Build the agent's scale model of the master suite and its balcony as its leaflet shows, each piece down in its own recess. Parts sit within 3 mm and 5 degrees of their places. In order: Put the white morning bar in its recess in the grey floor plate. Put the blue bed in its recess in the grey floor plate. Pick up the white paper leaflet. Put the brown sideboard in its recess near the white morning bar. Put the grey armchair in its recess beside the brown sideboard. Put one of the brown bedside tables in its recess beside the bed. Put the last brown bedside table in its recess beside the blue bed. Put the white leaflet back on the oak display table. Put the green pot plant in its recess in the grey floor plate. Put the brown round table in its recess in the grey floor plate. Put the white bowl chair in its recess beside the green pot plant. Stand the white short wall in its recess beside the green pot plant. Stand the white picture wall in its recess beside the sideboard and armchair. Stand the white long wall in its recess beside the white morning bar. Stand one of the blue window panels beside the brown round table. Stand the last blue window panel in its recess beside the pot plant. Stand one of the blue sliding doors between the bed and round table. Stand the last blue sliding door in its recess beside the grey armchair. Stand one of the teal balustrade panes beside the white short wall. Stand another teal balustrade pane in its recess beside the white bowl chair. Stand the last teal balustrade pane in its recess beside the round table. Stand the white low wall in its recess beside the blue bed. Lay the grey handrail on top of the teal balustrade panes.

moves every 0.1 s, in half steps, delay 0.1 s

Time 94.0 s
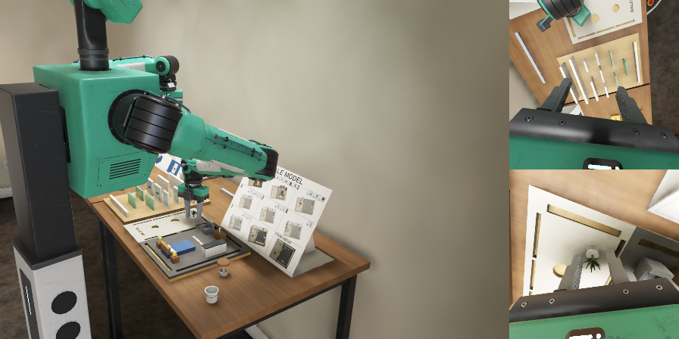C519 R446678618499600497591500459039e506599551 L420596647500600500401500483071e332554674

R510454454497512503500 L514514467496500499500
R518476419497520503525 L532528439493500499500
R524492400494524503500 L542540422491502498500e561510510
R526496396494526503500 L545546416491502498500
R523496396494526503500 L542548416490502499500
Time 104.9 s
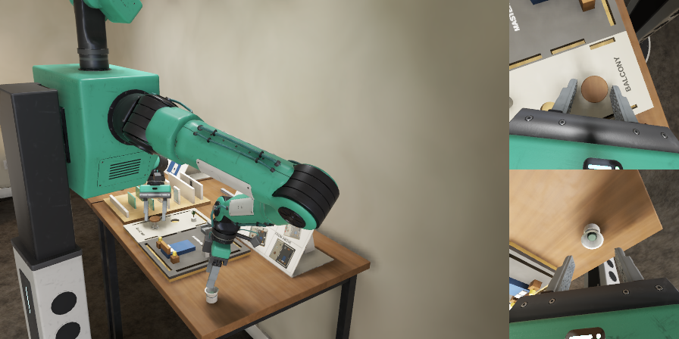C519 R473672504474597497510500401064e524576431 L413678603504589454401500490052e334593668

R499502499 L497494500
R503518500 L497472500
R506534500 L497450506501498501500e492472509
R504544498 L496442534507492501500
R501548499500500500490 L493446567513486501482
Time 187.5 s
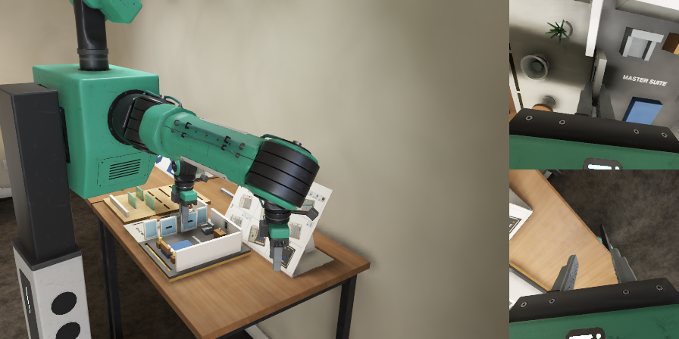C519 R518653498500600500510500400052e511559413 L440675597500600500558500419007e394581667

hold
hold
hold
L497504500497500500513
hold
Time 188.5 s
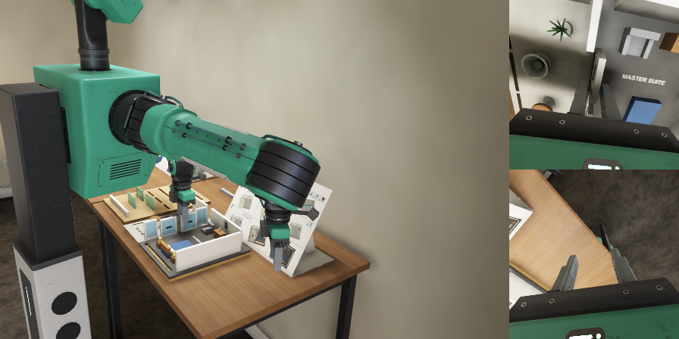C519 R518653498500600500510500400052e511559413 L440669597501600500558500419020e393577668

L470434524500476500500
L453462539500466500510
L444484546500464500500
L443494550500462500500
L443500550500462500500
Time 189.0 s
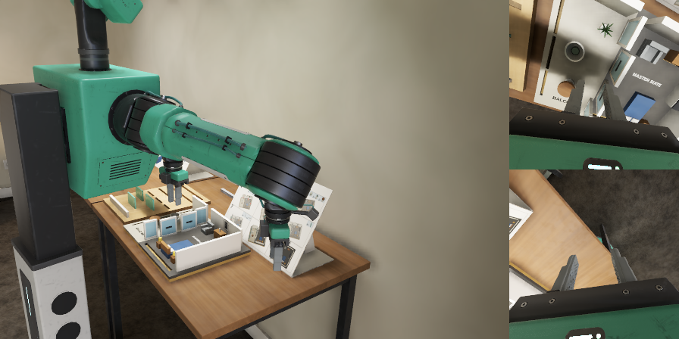C519 R518653498500600500510500400052e511559413 L430659606501600501577499436030e379572674

L441504549501462501500
L441504549501464501500e412490506
L443504550500464500500
L443504550500464500500
L440506550500462500500
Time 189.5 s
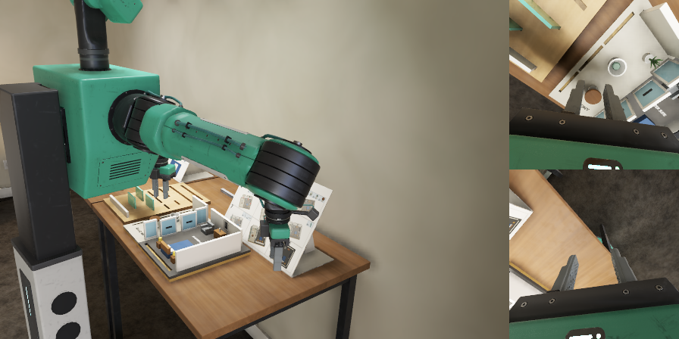C519 R518653498500600500510500400052e511559413 L413660621501600501596499471030e347569676

L443506550500462500500
L443504550500464500500
L443504550500464500500
L443504550500462500500
L443506550501462501500
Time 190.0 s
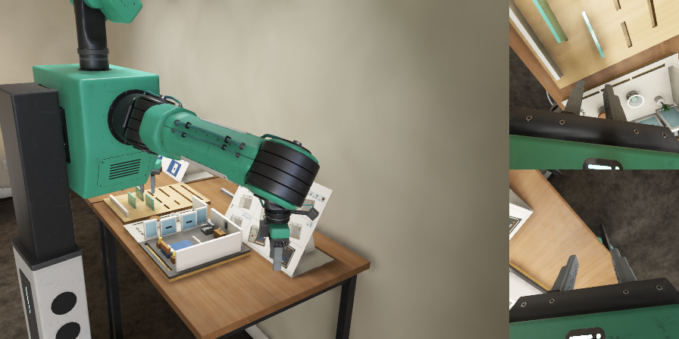C519 R518653498500600500510500400052e511559413 L397662635501600501600499507030e320567670

L444508549501464501500
L444508549500464500500
L445512550500462500500
L447518546500464500500
L456524539500464500500
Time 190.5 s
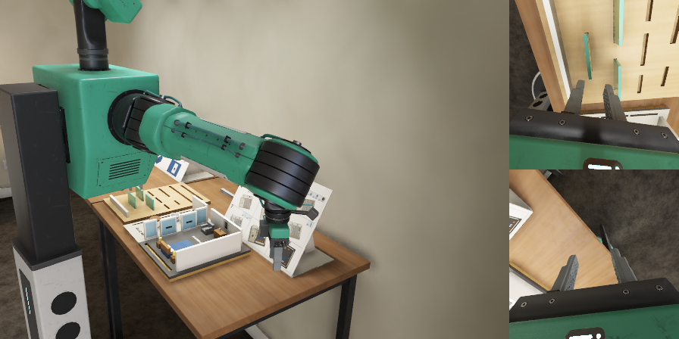C519 R518653498500600500510500400052e511559413 L382665649500600501591500541030e302564660

L471528525501462499500
L485522513501472501500
L493510505501488501500
hold
hold
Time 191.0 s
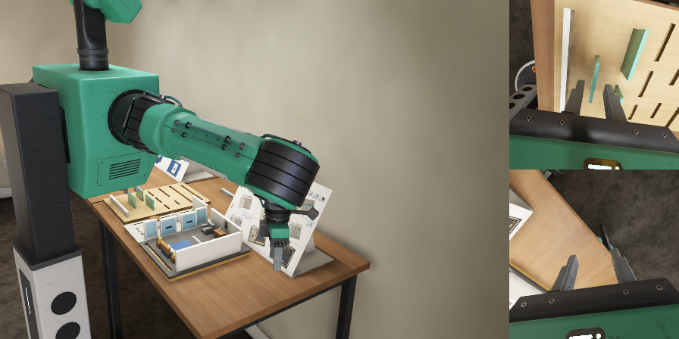C519 R518653498500600500510500400052e511559413 L378670653500600502581499559030e300564659

L497498497500500500500
hold
hold
L501500499
hold
L500498497
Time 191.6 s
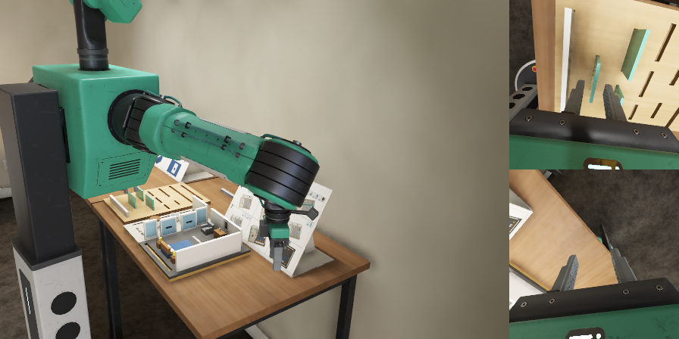C519 R518653498500600500510500400052e511559413 L378670653500600501581499559030e300564659

hold
hold
L497512500
L499528501
L499540501e528508517
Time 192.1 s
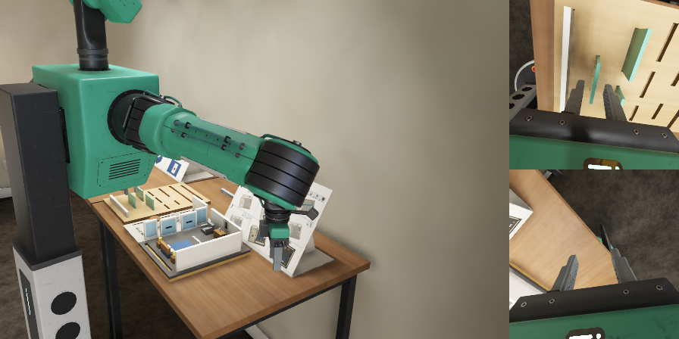C519 R518653498500600500510500400052e511559413 L378673653500600501581499559030e302565660

L497542500500500500490
L497534500
L497524497
hold
L499502499
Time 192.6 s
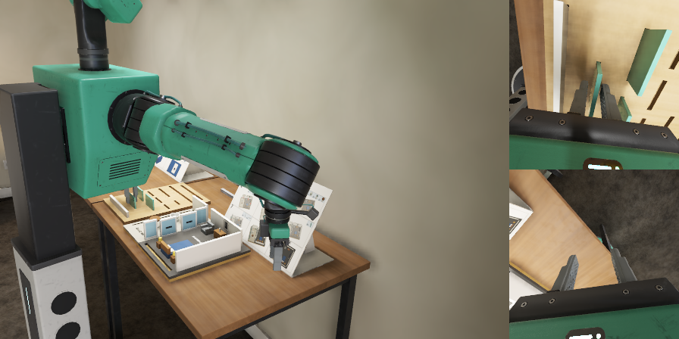C519 R518653498500600500510500400052e511559413 L377682653500600501581499559020e306567663

hold
L499498499500500500480
hold
hold
hold
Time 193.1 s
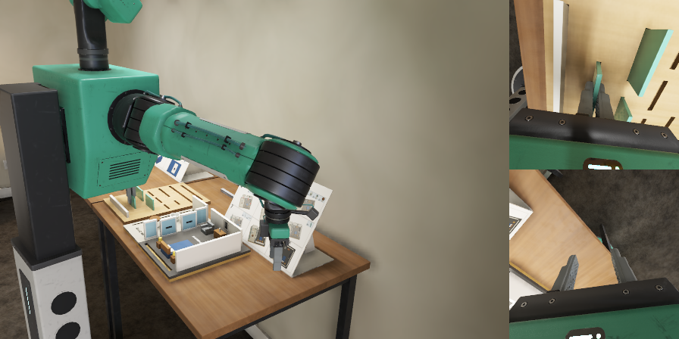C519 R518653498500600500510500400052e511559413 L377682653500600501581499559005e306567663

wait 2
L500474500
L500450500501498499500
L503444497500484497500
L508446494501470496500
L518448492501466496500
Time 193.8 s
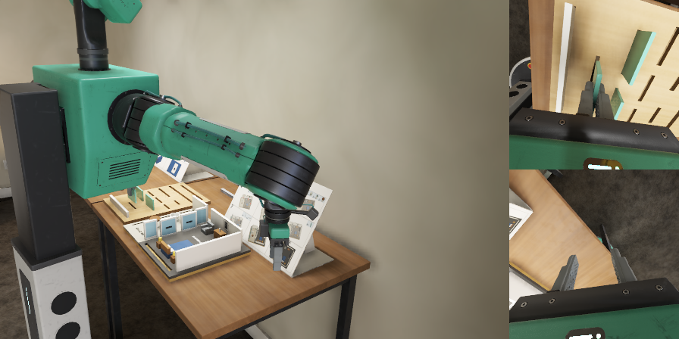C519 R518653498500600500510500400052e511559413 L378670653502600502573497568005e300564659

L529450489501464496500
L539458484501464496500
L546466483501464496500
L550476481501464496500
L554484479503464494500e552502532
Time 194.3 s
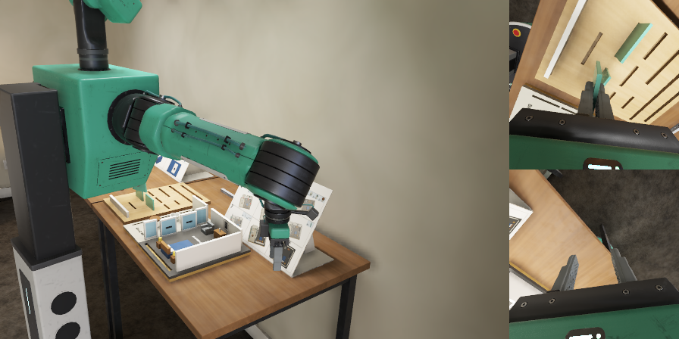C519 R518653498500600500510500400052e511559413 L390660649505600505545493589005e305564662

L554488479503464494500e559508530
L556492481504464496500e564512531
L554496479503464497500
L554496479504464496500
L554496479504464496500
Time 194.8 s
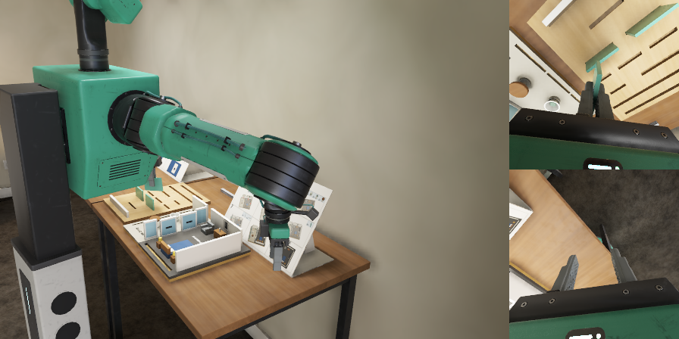C519 R518653498500600500510500400052e511559413 L406658644507599511512489599005e323567671

L554498479506464497500
L554500479506464497500
L554502479504464498500
L553506481504464498500
L550512481506464497500
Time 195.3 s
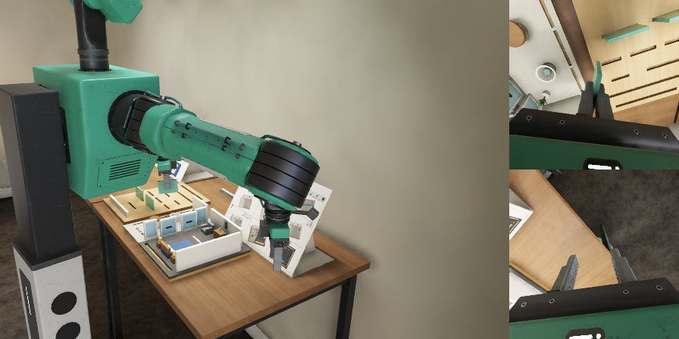C519 R518653498500600500510500400052e511559413 L422659638504598517477484596005e344574675

L546520483506464497500
L540526486506464500500
L528530490506466500500e559530492
L517532494507468498500e542526493
L507532495504476498500
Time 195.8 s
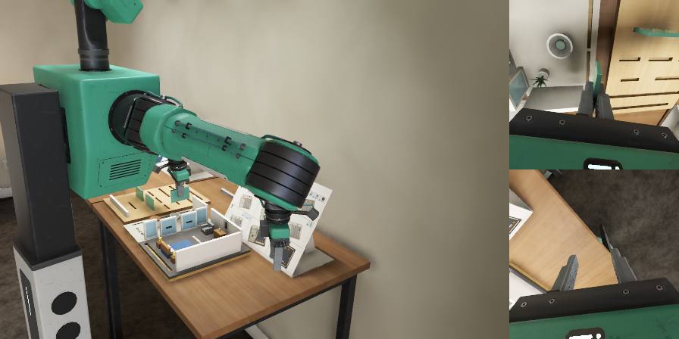C519 R518653498500600500510500400052e511559413 L432666635499597523446480582005e361583674

L500530497501484499500
L499518499
hold
L497498500500500500500
hold
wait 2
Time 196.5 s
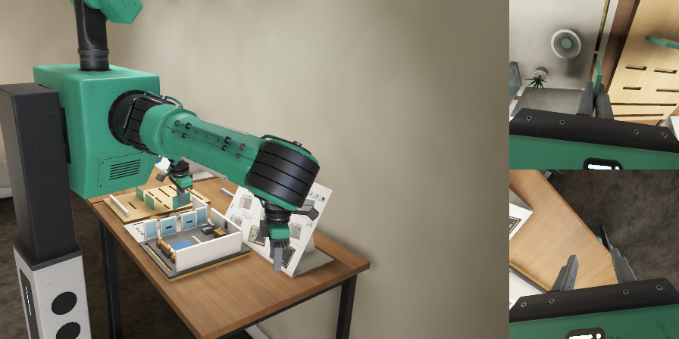C519 R518653498500600500510500400052e511559413 L432671634497597524440479577005e362586673

L496514502
L496528502503500500500
L497528500
L499518501
L497512500
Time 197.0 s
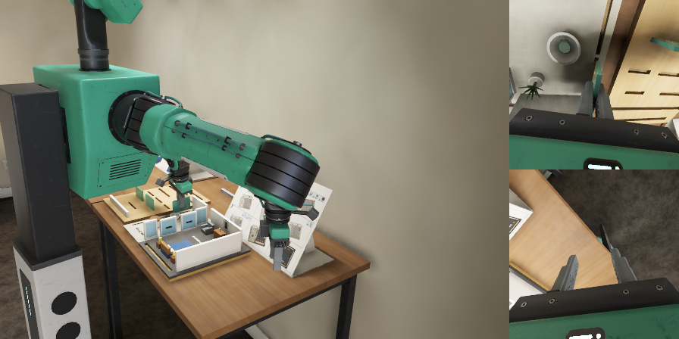C519 R518653498500600500510500400052e511559413 L432676635497597525440478577005e363589672

L497508497
L498506496
L500506497
L500500497
L497498494497500497500
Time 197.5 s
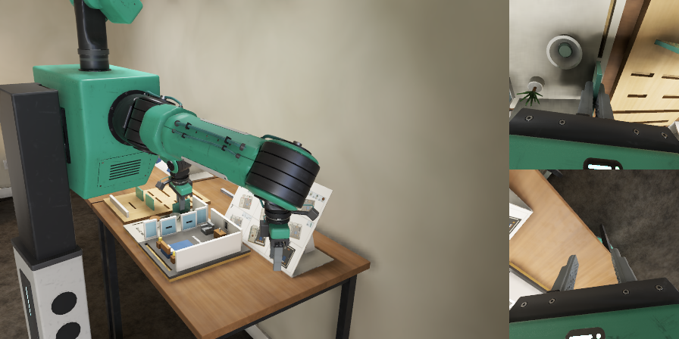C519 R518653498500600500510500400052e511559413 L432678634497597525440478577005e364590672

L494498495490500490500
L491500498480502487500
L492504500473504488500e451482506
L493506502472504495500
L496510502478502504500
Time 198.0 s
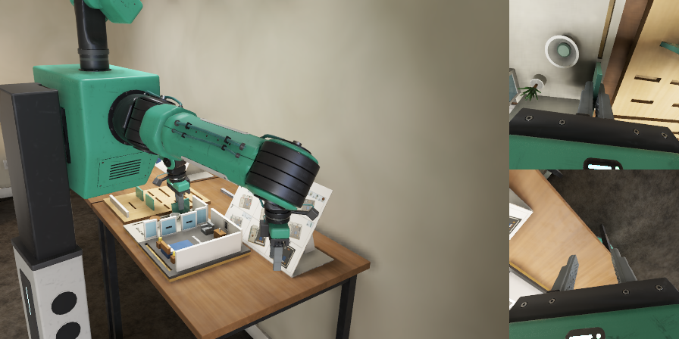C519 R518653498500600500510500400052e511559413 L431679635505600508441497581005e354587673

L499512501485500510500
L500508500
hold
hold
L497504500500500500513
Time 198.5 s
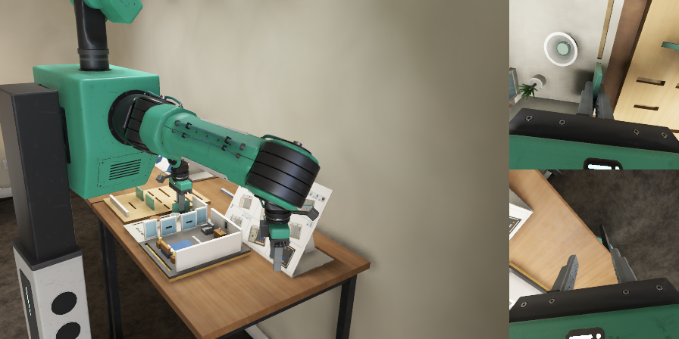C519 R518653498500600500510500400052e511559413 L432680635500600501442499581005e355587673

hold
hold
hold
L499474499
L499430499
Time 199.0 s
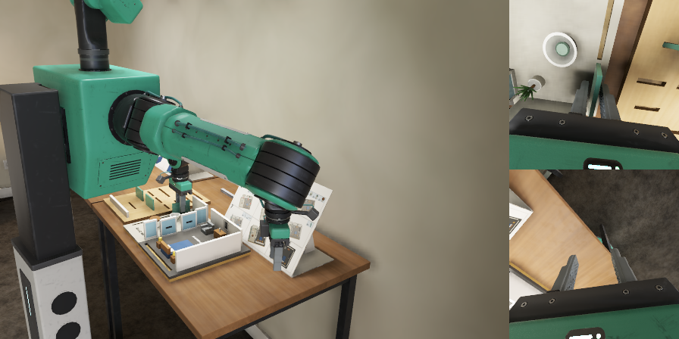C519 R518653498500600500510500400052e511559413 L432679635500600501442499581018e355587673

L493418502500508500500
L486442503500524500500e483462509
L478468507500534500512
L471480511500536500500
L465486514499536501500
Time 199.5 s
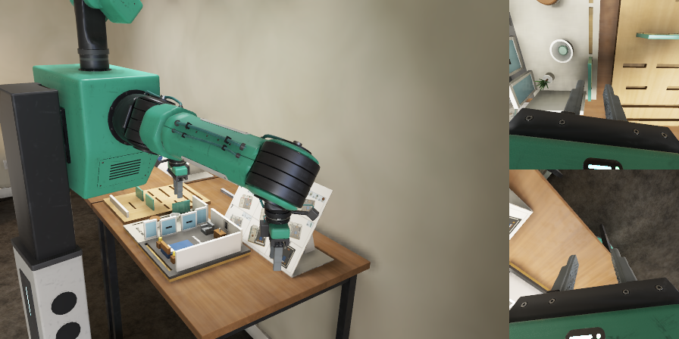C519 R518653498500600500510500400052e511559413 L427665637500600501461499592030e348578675

L464490513499536501500
L464494513500538500500
L462496514500538500500
L462498514500536500500
L464498513500536500500e467482497
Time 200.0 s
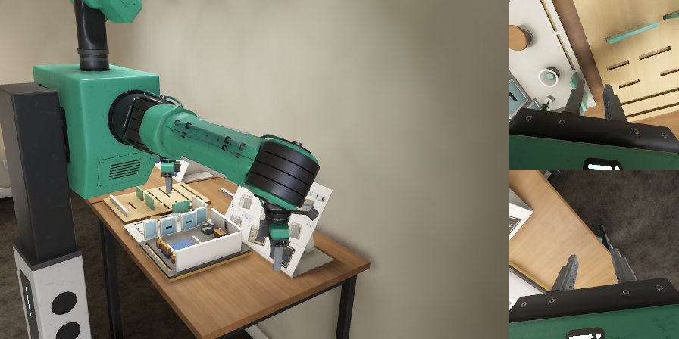C519 R518653498500600500510500400052e511559413 L418663641500600501496499600030e337574674

L464500513500536500500e469484496
L464500516500536500500e469488493
L462502514500536500500e469486493
L462502514500536500500e467490491
L464502513500536500500e467490491
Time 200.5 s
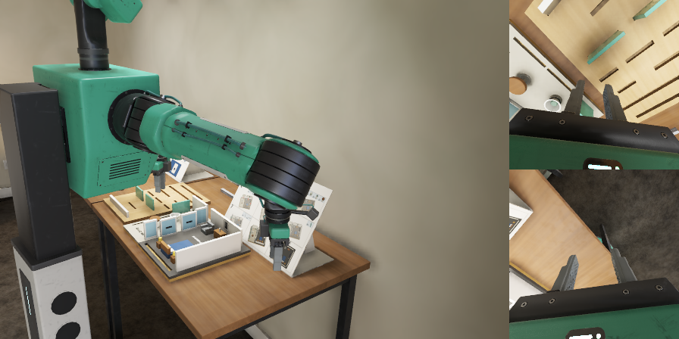C519 R518653498500600500510500400052e511559413 L408664645500600501531499595030e328569672

L464504513500536500500
L465508514500536500500
L467512513501536501500
L472512510503536500500
L479514508500536500500
